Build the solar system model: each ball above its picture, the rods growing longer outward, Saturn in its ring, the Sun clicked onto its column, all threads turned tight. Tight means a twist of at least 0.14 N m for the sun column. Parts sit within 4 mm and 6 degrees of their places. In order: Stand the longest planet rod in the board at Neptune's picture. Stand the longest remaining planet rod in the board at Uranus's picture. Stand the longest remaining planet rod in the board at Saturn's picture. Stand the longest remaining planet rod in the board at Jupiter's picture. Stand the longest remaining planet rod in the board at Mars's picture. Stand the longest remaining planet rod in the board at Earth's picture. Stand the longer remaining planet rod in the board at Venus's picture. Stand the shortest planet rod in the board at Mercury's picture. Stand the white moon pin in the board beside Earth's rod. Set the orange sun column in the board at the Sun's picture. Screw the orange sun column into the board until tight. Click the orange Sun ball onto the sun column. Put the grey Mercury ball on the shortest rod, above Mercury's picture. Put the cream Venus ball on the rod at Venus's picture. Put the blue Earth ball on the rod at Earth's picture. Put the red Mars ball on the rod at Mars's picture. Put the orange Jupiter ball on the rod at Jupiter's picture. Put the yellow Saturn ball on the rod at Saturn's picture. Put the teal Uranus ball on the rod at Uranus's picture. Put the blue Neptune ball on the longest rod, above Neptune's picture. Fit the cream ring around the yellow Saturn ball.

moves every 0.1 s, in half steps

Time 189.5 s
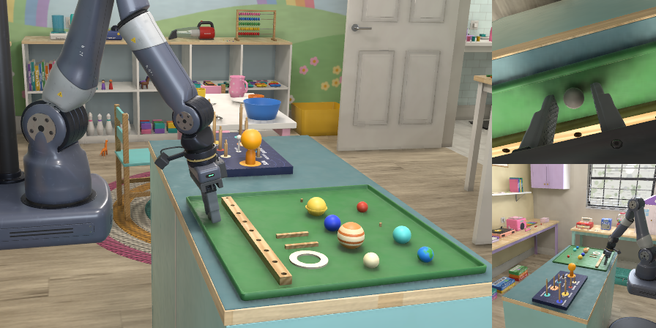C517 R485630573518598506470499595041e434499577

R498504499
hold
hold
R500498500500500500460
hold
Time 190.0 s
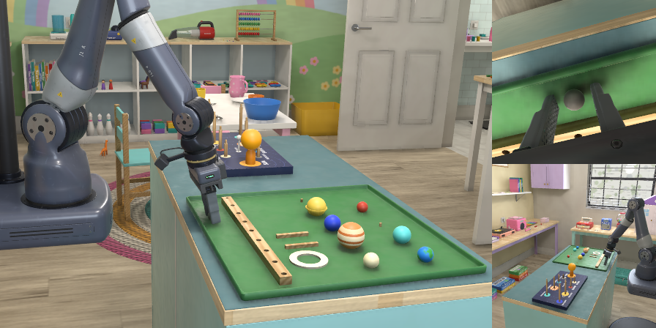C517 R485631573518598506470499595035e435499577

hold
hold
hold
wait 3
R500494500
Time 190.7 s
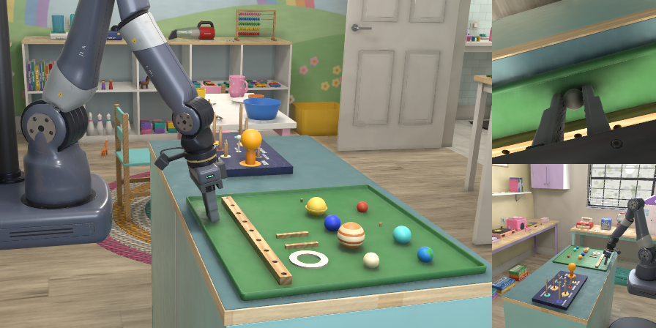C517 R485631573518598506470499595022e435499577

R500486500
R498474499
R499466502
R503460521
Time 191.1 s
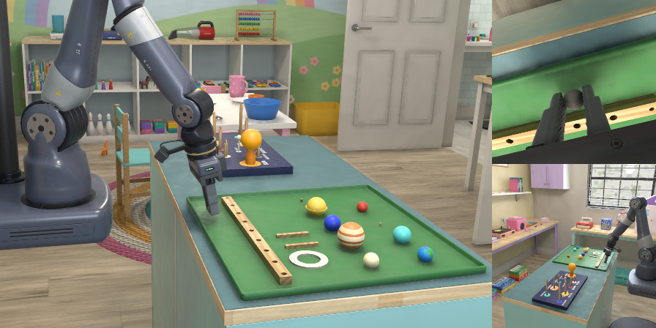C517 R485627573518598506469500595022e430497578

R509454544
R516452570500496500500
R520456590500490500500
R523462601500486500500
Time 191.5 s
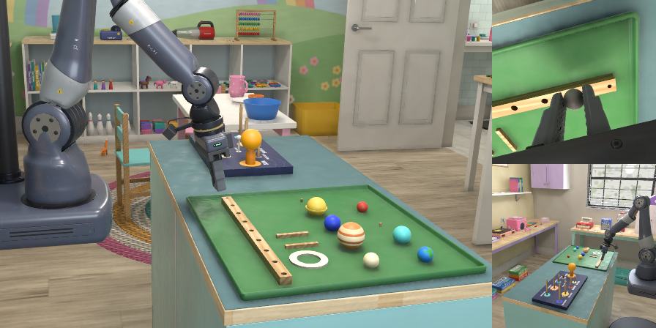C517 R488616587518598506466500594022e423494584

R522464605503486499500
R523464608503486499500
R523464608503488499500
R524466606502488501500
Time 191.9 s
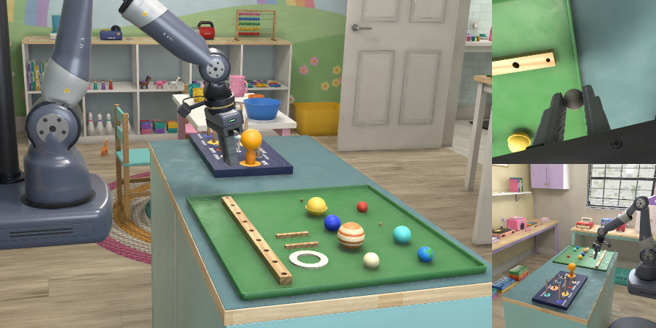C517 R494608610518598508457500590022e422494590

R524468606502488501500
R524468606501488498500
R522466605501488498500
R522468605502488501500
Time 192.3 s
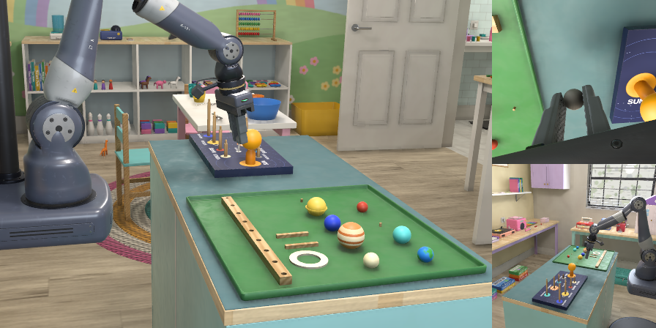C517 R499601633517598509449500586022e426496598

R524472606502486501500
R523476608503484499500
R521480607501484498500
R523488608500482500500
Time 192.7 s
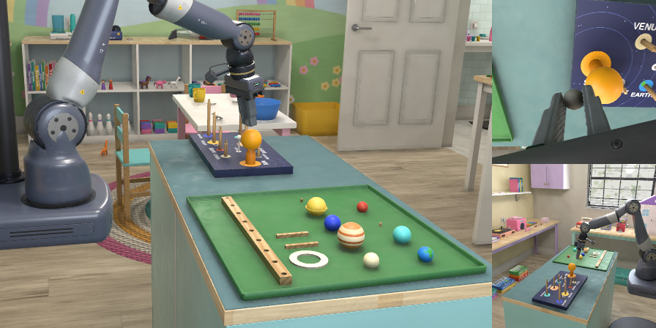C517 R505596656515598512440500580022e433501608

R524500606502484501500
R523518603
R522536595501496498500
R516558567
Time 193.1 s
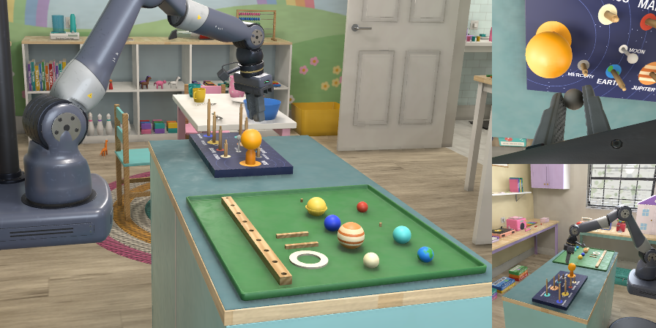C517 R510600679514598512434500575022e442511621

R510572540
R504560517
R501540503
R498520496
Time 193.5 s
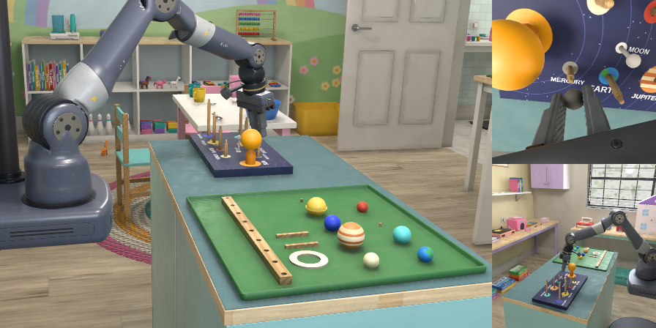C517 R512612685514598513434500575022e446517627

hold
hold
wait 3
R498496496
R499496494
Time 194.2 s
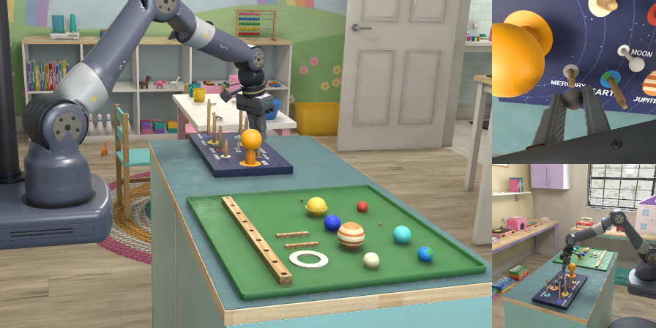C517 R512613684514598513434500575022e446517627

hold
hold
hold
R498500499
R498502499
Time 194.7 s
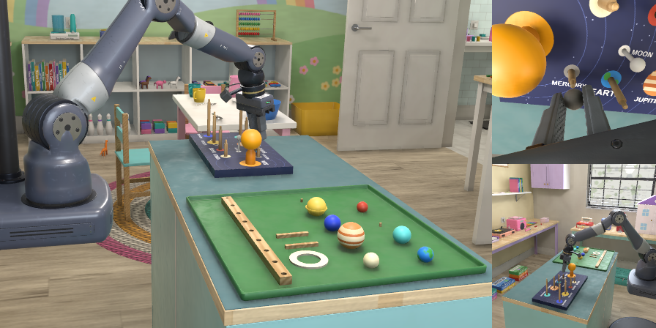C517 R512614684514598513434500575022e446517627

R498506499
R499506497
R499506497
R499506497
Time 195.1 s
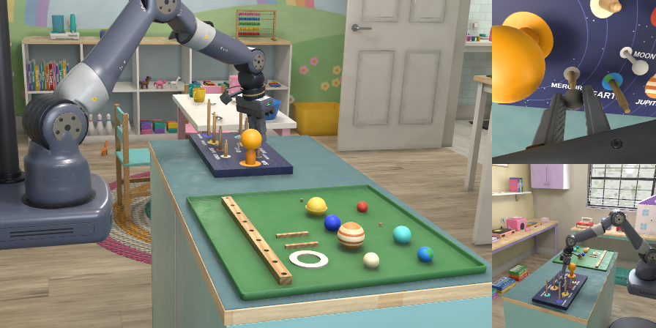C517 R512615684514598513434500575022e447518628

R498508499
R498508499
R499508497
R499508497
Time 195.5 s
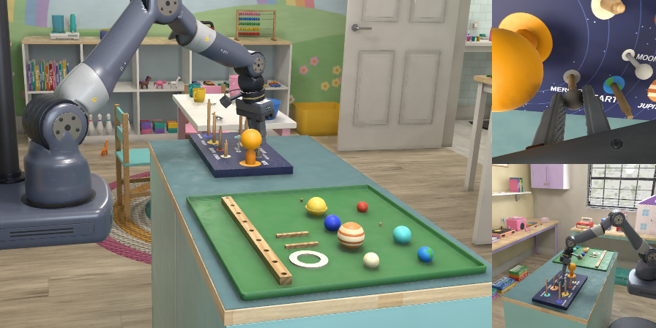C517 R512618684514598513434500575022e447519628

R499508497
R499508497
R499506497
hold
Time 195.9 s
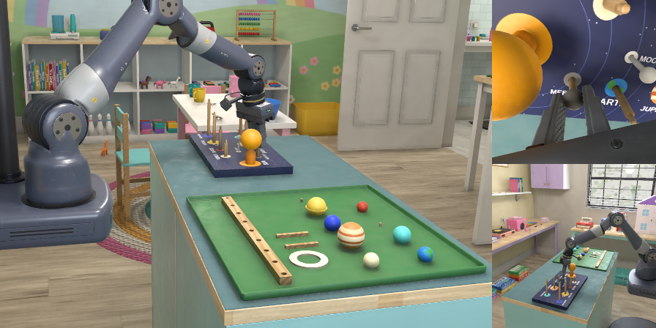C517 R512619684514598513434500575022e448519629

hold
hold
R497498498500500500514
hold
hold
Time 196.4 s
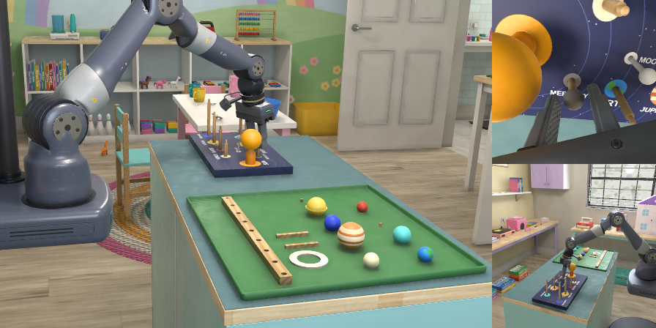C517 R512619684514598513434500575036e448519629

hold
R499494497
R499484497
R499470497
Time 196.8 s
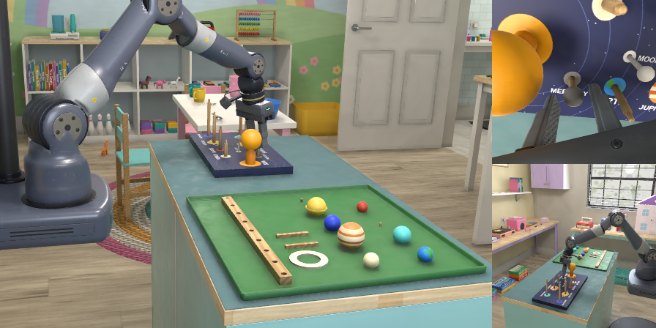C517 R512617684514598513434500575036e448519628

R499460497
R501448491
R507434478
R513434454
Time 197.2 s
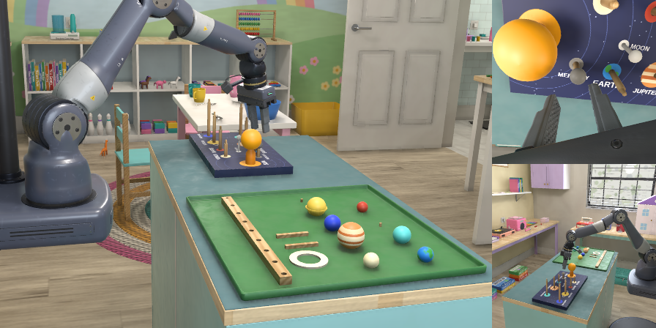C517 R513605681515598513434500575036e445515625

R522448426
R528462406500504500500
R529478404500512500500
R528488409501520498500
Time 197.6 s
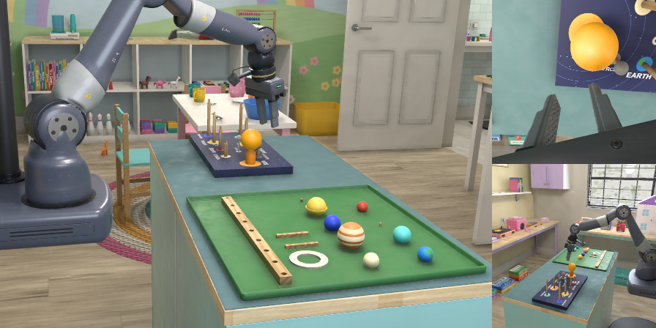C517 R519599662515598512438500579036e444509615

R531496408501528498500
R532500404501532498503
R532504399502530497500
R533506395502526497500
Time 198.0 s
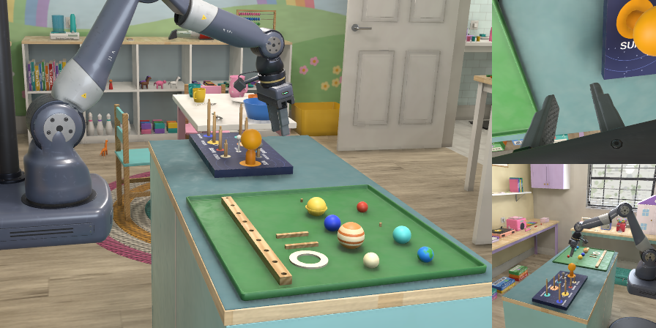C517 R525599641520598510457499590039e444506606

R533508395499524497500
R534510393499522497500
R534510393499520497500
R533510395498520499500
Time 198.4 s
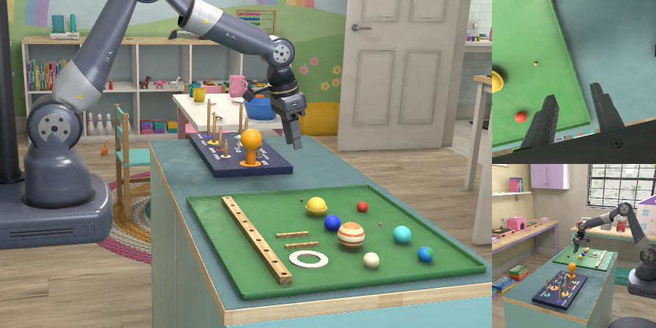C517 R533602618522597507473499596039e446505598

R533510395498520499500
R532510396501520498503
R533512395501520498500
R533512395499520497500
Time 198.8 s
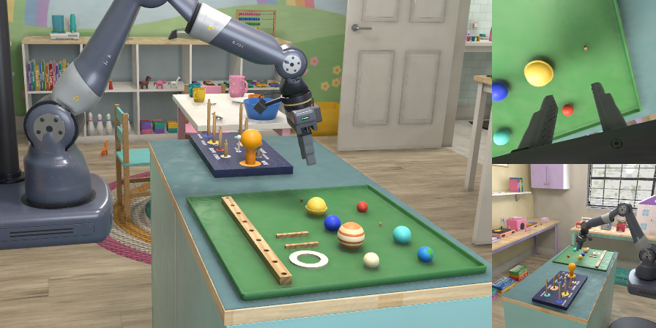C517 R540604595524597504487499599042e450507589

R533510395499520497500
R532510396499520497500
R533510395499520497500
R533510395499520497500
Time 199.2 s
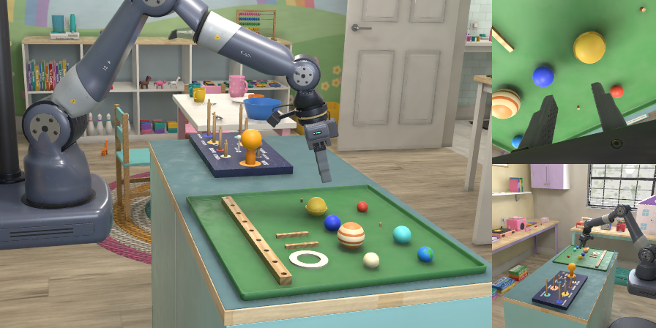C517 R547607572526597500502499600042e456511581

R533510395499520497500
R530510395498520499503
R530510395498520499500
R530510398498524496500
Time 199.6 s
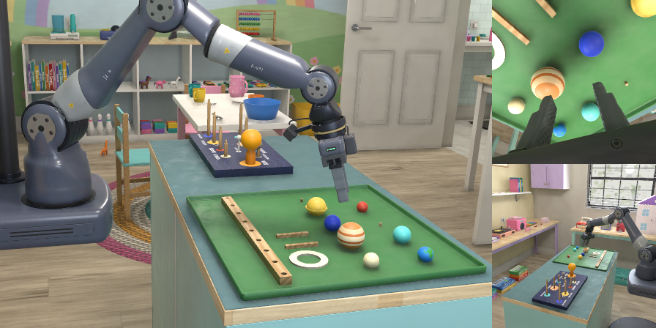C517 R553609552526596496516499599045e462518571

R529512400498528496500
R528514406499528497500
R527518410499524497500
R525524418499514497500
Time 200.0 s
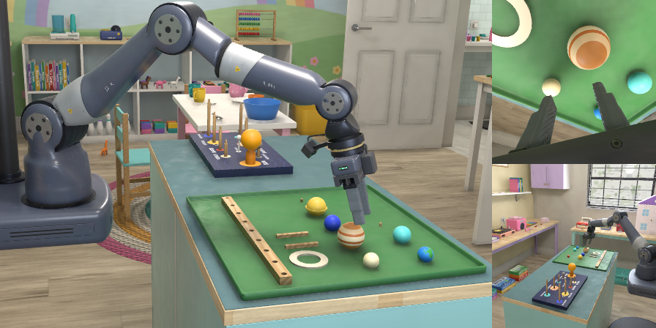C517 R560613529527596490536499593045e468527562

R522532426
R515536443
R508534469498500499500
R502522489
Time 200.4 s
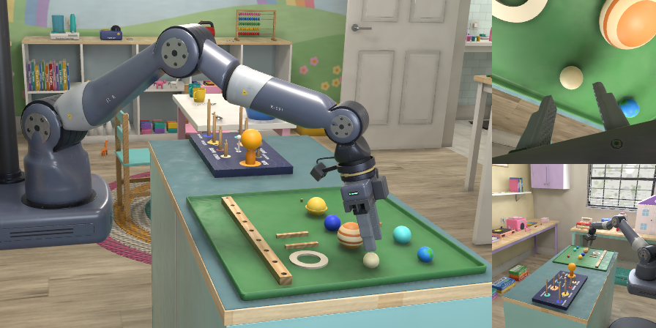C517 R563621519527596490537500593045e472537555

hold
hold
hold
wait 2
R497498505
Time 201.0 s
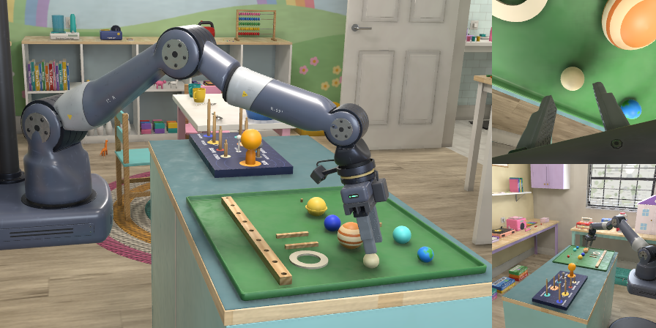C517 R563622519527596489537500593045e473538555

hold
hold
hold
R497518501
R497534501
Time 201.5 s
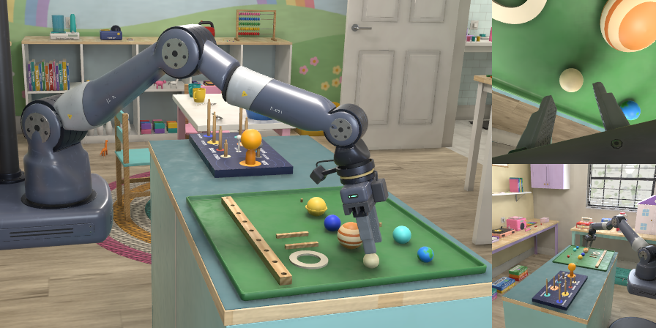C517 R562623519527596489537500593045e473538555

R498538499
R498530499
R497522501
R499510502
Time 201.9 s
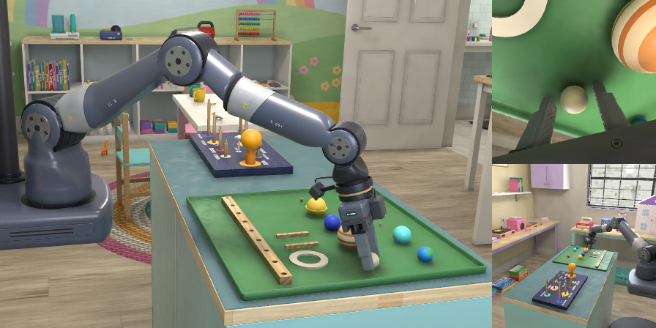C517 R562630519527596489537500593045e474541555

hold
hold
R497496501500500500460
R498498499500500500460
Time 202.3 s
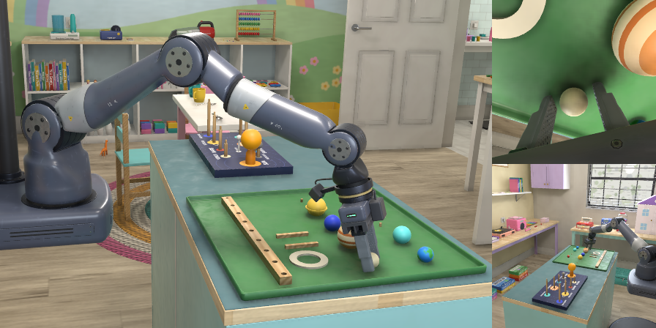C517 R562631519527596489537500593041e474542555

R498498499500500500460
hold
hold
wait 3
R499492502
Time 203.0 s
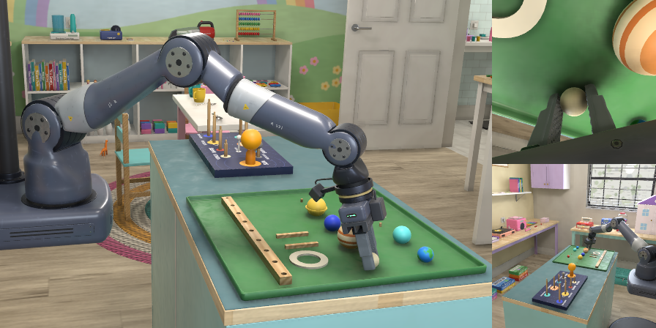C517 R562631519527596490537500593029e474542555

R497482501
R497472501
R496466502
R495452508
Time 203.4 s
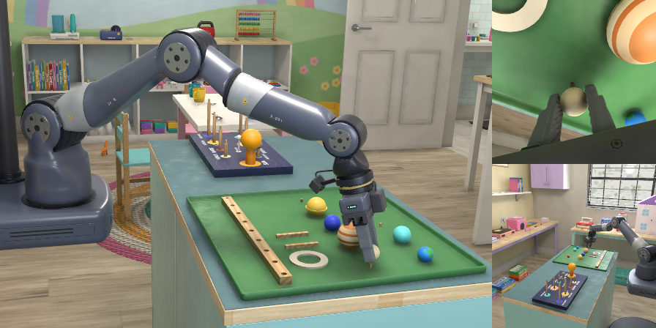C517 R562626519527596489537500593029e473539555

R489440521
R478434545
R467436569
R460448584500498500500
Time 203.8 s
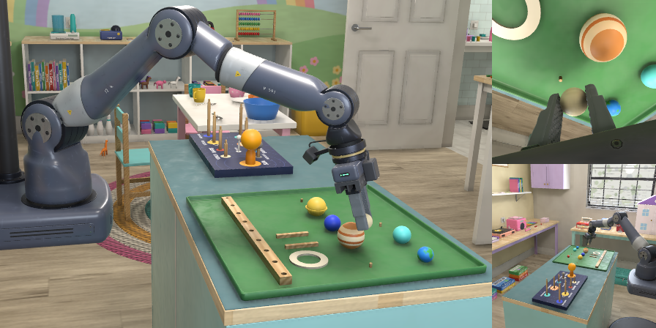C517 R558613529527596489537500593029e467527561

R458462587500494500500
R460472584502482501500
R462478578502470501500
R460482584500464500500
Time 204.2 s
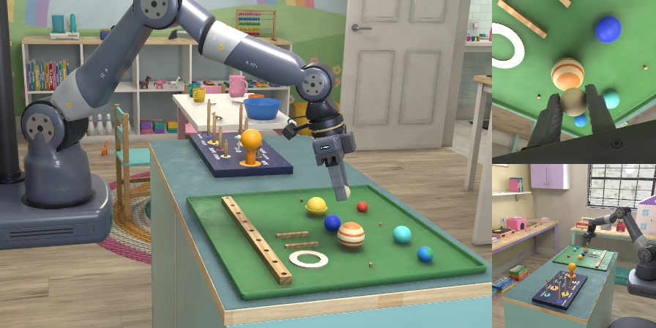C517 R550606547528596493524500597029e459515570

R456484593500466500500
R455486599500472500500
R453488601502476501500
R452490603502476501500
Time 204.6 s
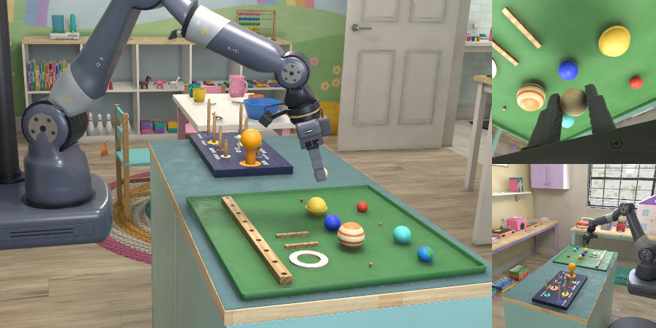C517 R541603568529596499502500600029e450507578

R452490600500478500500
R451490602500478500500
R451490602502478501500
R452490600502480501500
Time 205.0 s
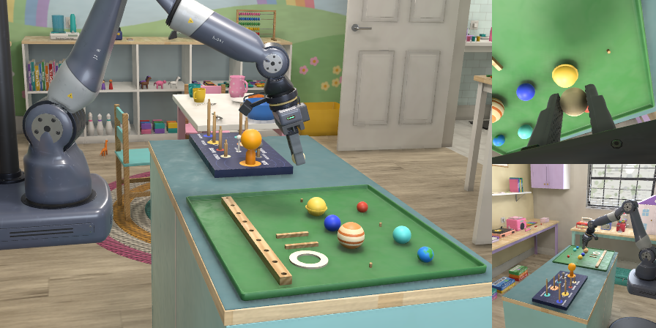C517 R531601590529596504485500599029e441502586

R452490600502478501500
R452490600500478500500
R451490602500478500500
R452490600502478501500
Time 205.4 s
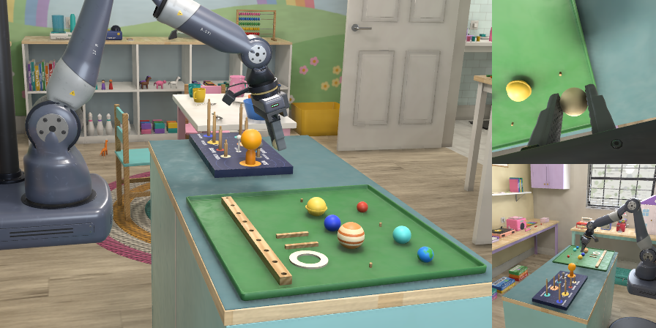C517 R521599613528596508470501595029e434499593

R452488600502478501500
R450490599502480501500
R452490600500478500500
R453490598500476500500
